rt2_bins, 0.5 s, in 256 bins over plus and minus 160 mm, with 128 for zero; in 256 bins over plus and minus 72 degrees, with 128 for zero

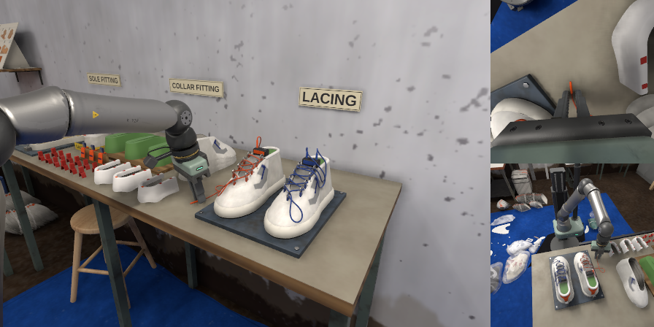R 575 139 14, 20 -7 -98, 33 94 0, 13. Base. Camera 69 -349 374, 77 52 -36, 56 -83 0

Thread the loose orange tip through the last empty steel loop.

0 128 128 128 128 128 128 255 128 128 128
